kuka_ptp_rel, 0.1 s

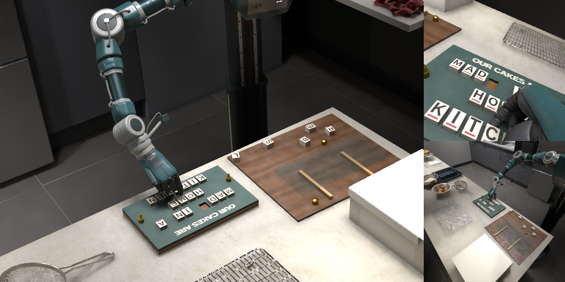R joints 39 77 -78 78 143 -28 -54, 455 -415 37, -7 29 -95, 96 27 1, 15, tips 16 25 124, 15 67 126, 6 45 64, -10 42 56, -22 41 51. Torso joints 890. Base. Camera 1990 -693 1268, -80 21 -57, 30 95 -7

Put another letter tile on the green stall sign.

PTP_REL {A1 0.02, A2 0.08, A3 0.03, A4 0.05, A5 -0.03, A6 -0.04, A7 0.05}
GRIP(20.0)
SET_thumb({thumb_x 0.0, thumb_y -2.3, thumb_z 0.0})
SET_index({index_x 0.0, index_y 2.7, index_z 0.1})
